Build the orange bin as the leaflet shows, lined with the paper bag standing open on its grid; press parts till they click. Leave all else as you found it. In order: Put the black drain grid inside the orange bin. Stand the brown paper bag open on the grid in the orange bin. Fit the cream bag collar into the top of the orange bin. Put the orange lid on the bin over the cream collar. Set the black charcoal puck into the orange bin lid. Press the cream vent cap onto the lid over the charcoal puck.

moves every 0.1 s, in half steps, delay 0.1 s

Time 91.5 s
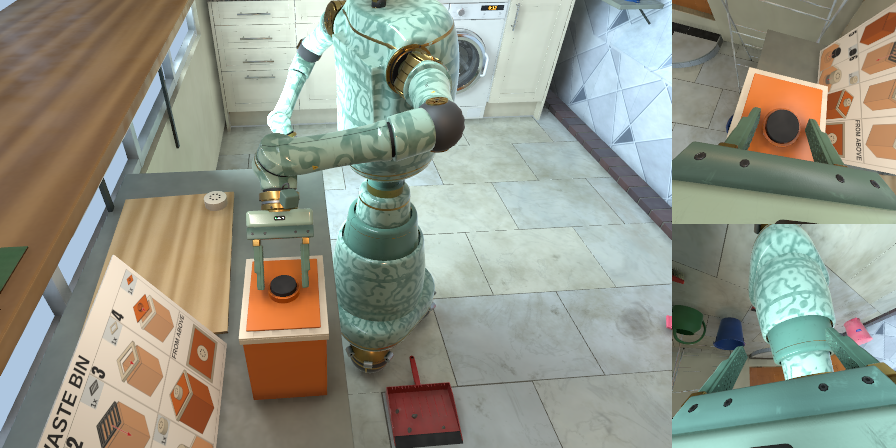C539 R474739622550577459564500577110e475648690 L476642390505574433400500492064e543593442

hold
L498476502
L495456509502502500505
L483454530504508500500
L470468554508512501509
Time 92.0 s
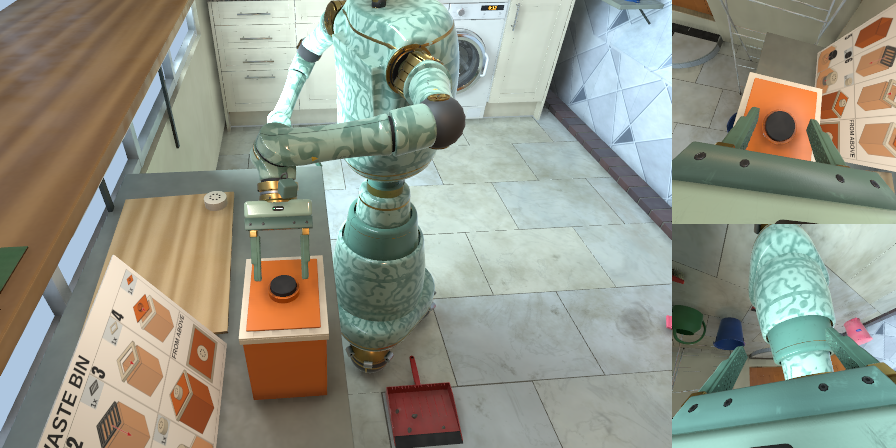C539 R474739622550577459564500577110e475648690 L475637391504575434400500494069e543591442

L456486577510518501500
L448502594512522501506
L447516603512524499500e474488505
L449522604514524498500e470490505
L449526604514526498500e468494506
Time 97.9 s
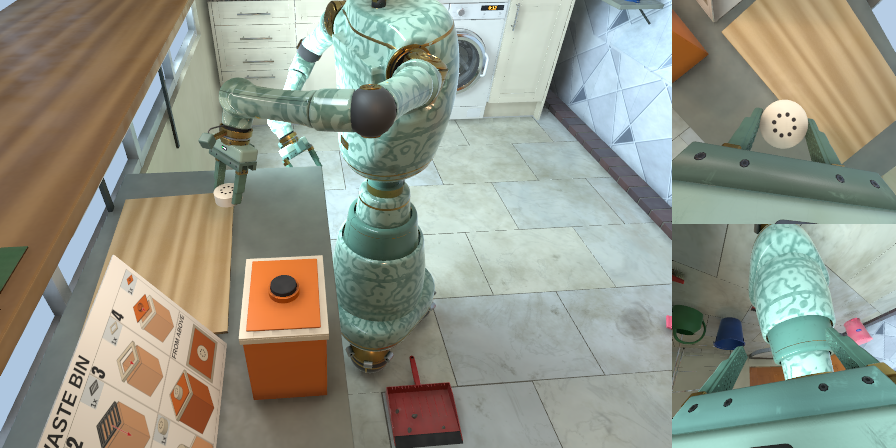C539 R474739622550577459564500577110e475648690 L440649463480595476428502569059e519589448

L545458400500488498500
L547462400500486500500
L547464400498486500500
L549466400498488500500
L549468400498488500500
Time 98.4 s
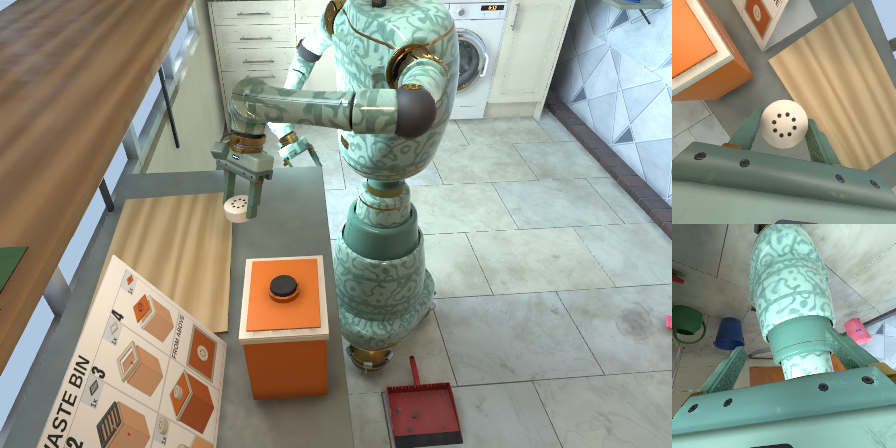C539 R474739622550577459564500577110e475648690 L451641440482595475421502562059e532588445

L549472400498488500500
L551474398498486500500
L551478398498488502500
L553484397498488502500
L553492401496488502500
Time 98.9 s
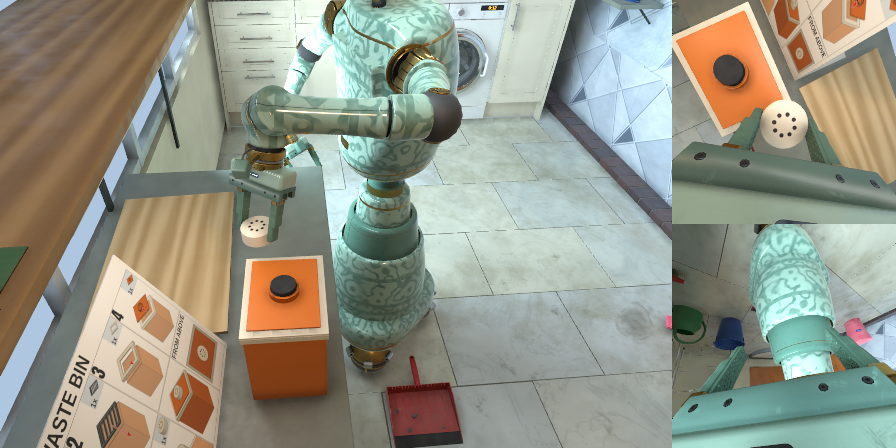C539 R474739622550577459564500577110e475648690 L464634413484595473415501553059e543589443

L552498406496488502500
L540512427496490502500
L527520453498492502500
L513516476
hold
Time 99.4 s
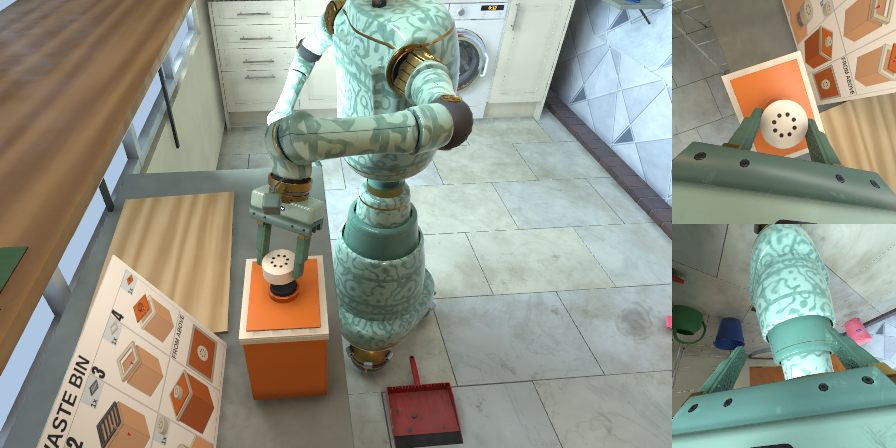C539 R474739622550577459564500577110e475648690 L475635392485594470411500545059e547592442

hold
hold
L500504498507500495500e478484502
L497508494517500492500
L495508493525500489500
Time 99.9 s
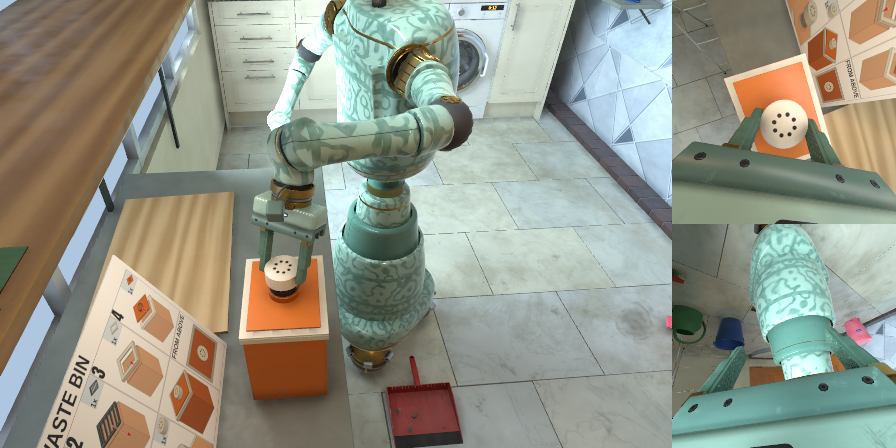C539 R474739622550577459564500577110e475648690 L476637391487595473410500544059e543590443

L495512494525500487500
L498512496519500490500
L498512500511500495500
L502510504
L505508506
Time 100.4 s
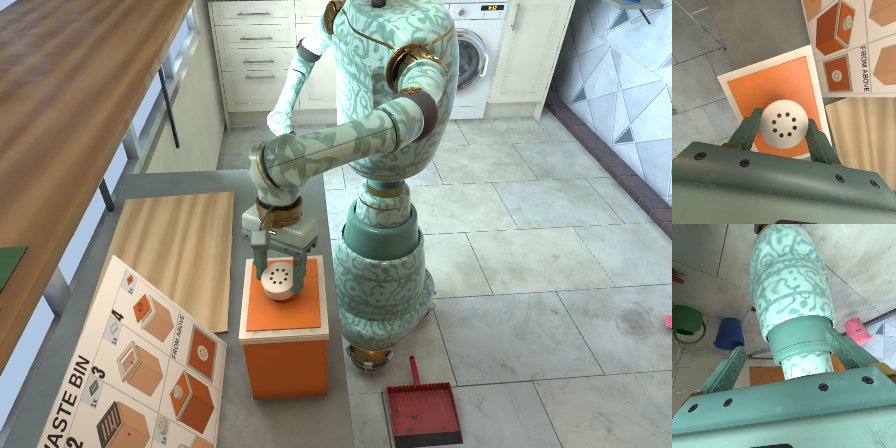C539 R474739622550577459564500577110e475648690 L474640390494599489410500544060e531589444

L505506507
L505502506498500500500
L502500504496500500500
L502500504494500503500
L502502504491500505500
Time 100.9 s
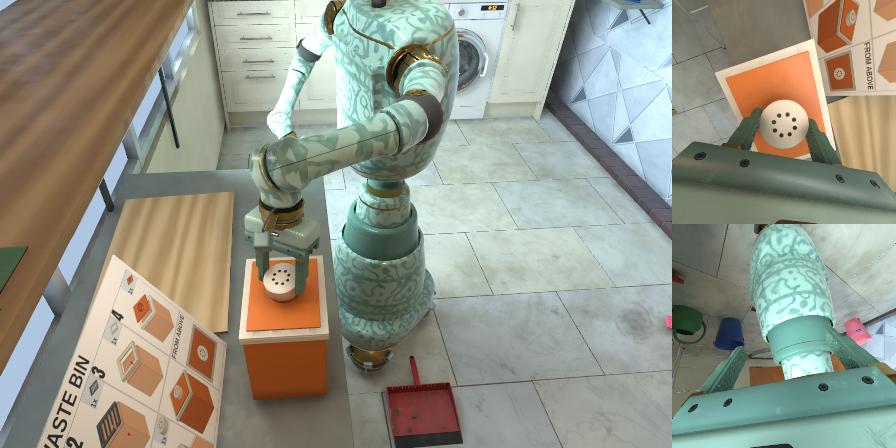C539 R474739622550577459564500577110e475648690 L475641391494599487410500544060e535590443

L504504504485500508500
L504508504481500510500
L502510504479500510500
L502512504485500508500
L500514502493500505500
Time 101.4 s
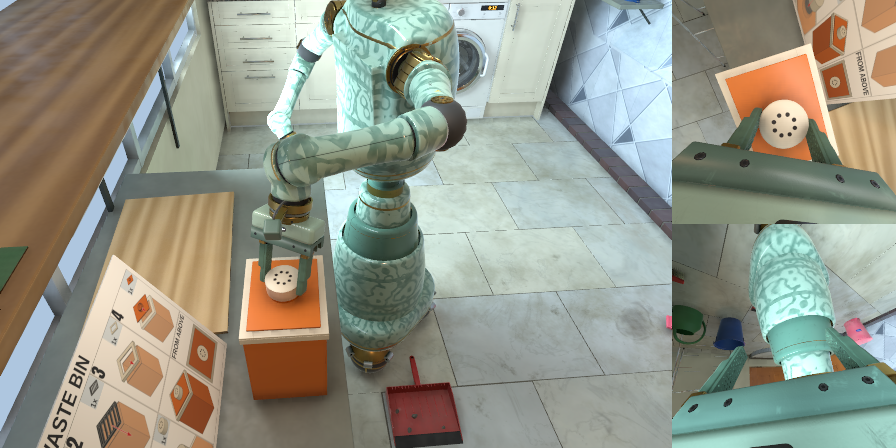C539 R474739622550577459564500577110e475648690 L475643391486595471410500544060e547593442

hold
L502504502500500500500
hold
hold
L502508500500500500490
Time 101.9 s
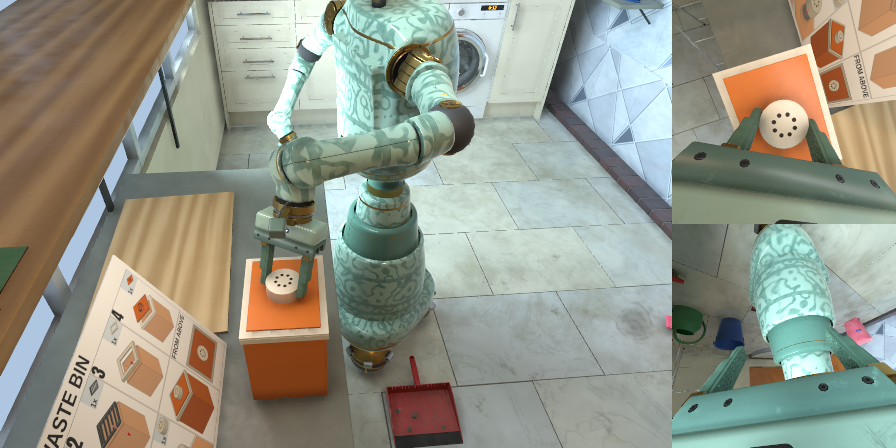C539 R474739622550577459564500577110e475648690 L475644392485594469410500544060e548594442

L500516500
L500524498502500498500
L500528498
L502528500
L502528500504500498500
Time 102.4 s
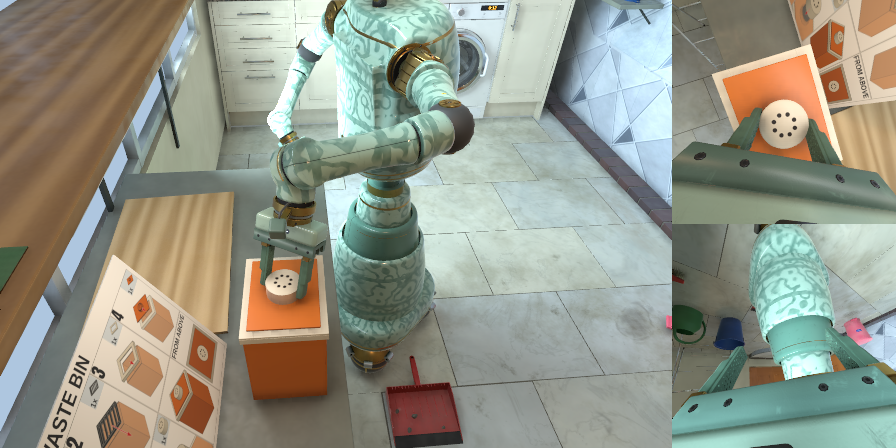C539 R474739623550577459564500577110e475648690 L475644391484594469410500544060e548594442

hold
hold
L502514500504500498500
L502502500
L502492500502500498500
L502484502
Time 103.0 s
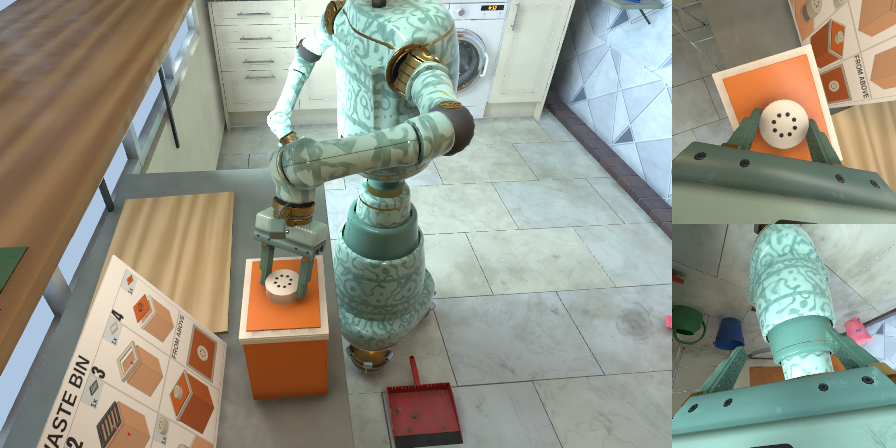C539 R474739622550577459564500577110e475648690 L475644391485594469410500544060e548594442

L500482502
hold
hold
hold
hold
hold
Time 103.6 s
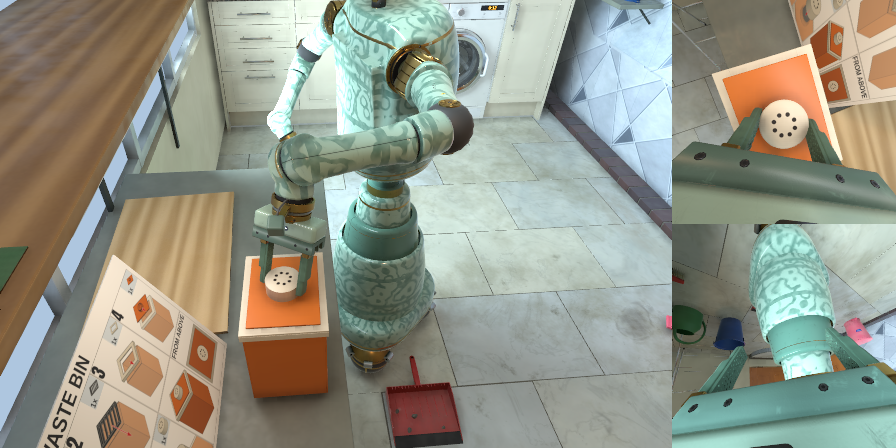C539 R474739622550577459564500577110e475648690 L475643391485594470410500544060e547594442

L502504502
L502510502
L502508502
L500500500500500500522
hold
hold
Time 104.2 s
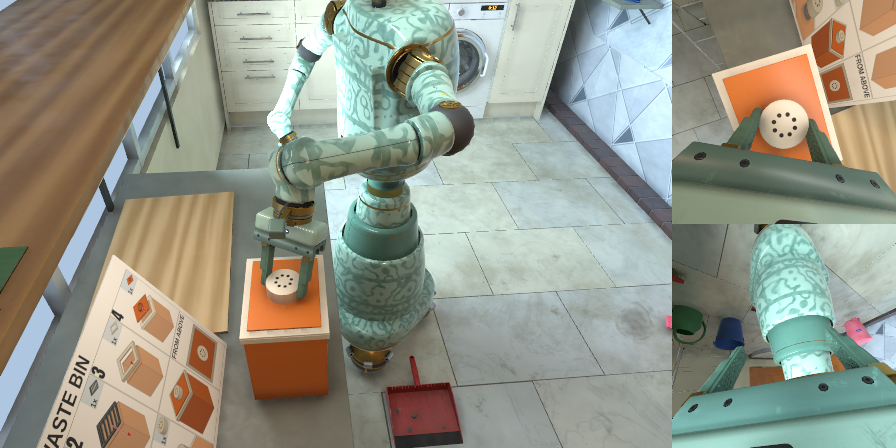C539 R474739622550577459564500577110e475648690 L475644391485594469410500544082e547594442

hold
hold
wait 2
L500472502
L502442504
L508416519
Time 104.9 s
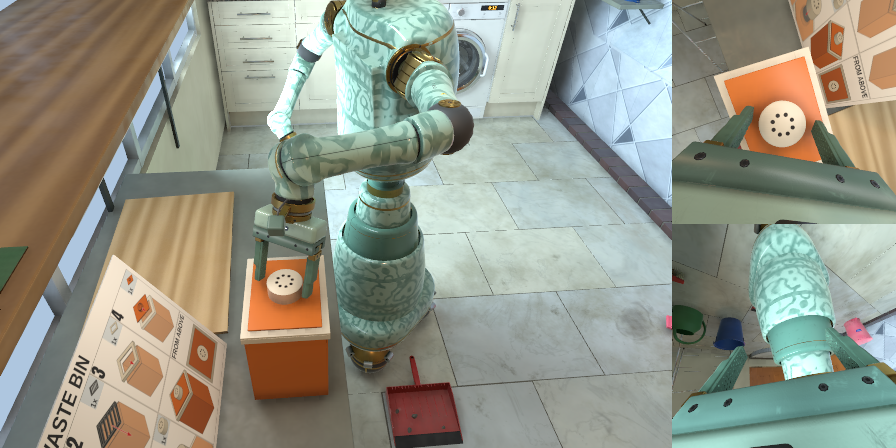C539 R474739622550577459564500577110e475648690 L475641391485594469410500544082e547594442

L518410534
L526410549
L528420555500500500500
L526434547
L518452532
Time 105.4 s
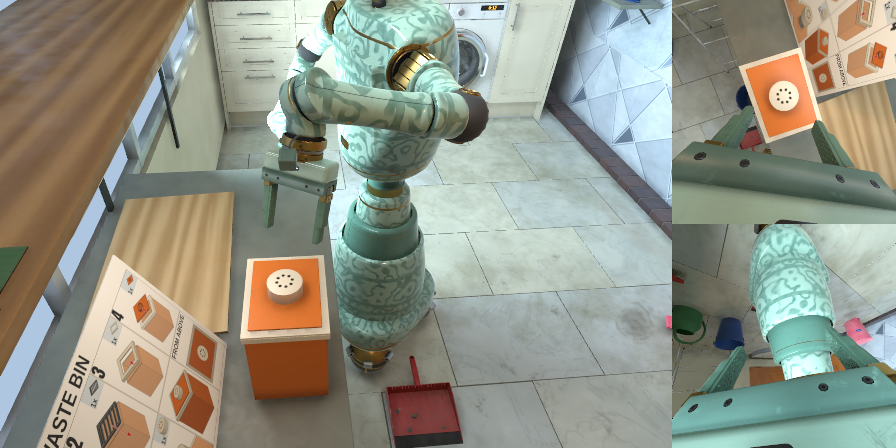C539 R474739622550577459564500577110e475648690 L480619402484594469410500545082e553589443

L508472517
hold
hold
hold
hold
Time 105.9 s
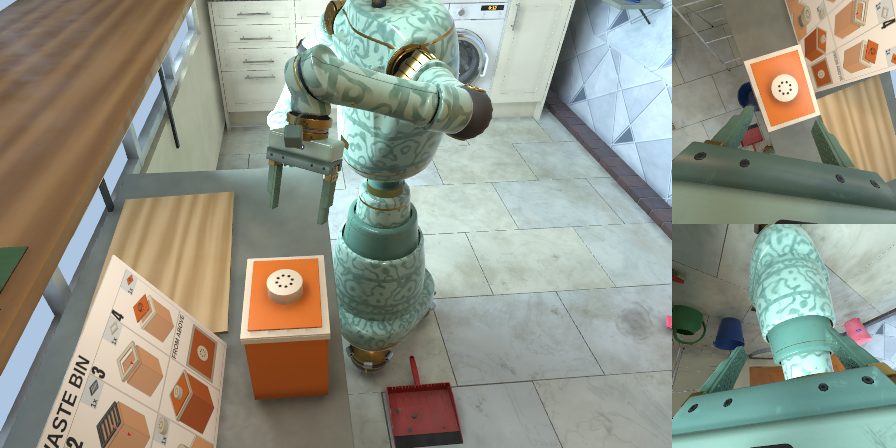C539 R474739622550577459564500577110e475648690 L482614405485594469410500544082e555587443

hold
hold
hold
hold
hold
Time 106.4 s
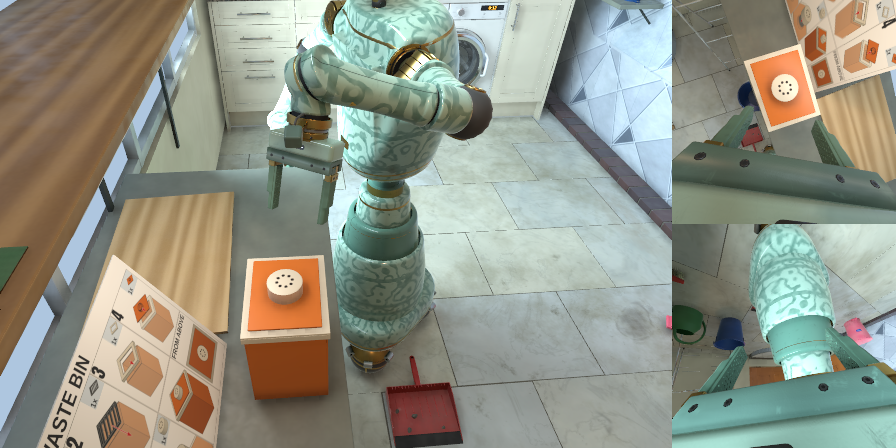C539 R474739622550577459564500577110e475648690 L482614405485594469410500544082e555587443

done
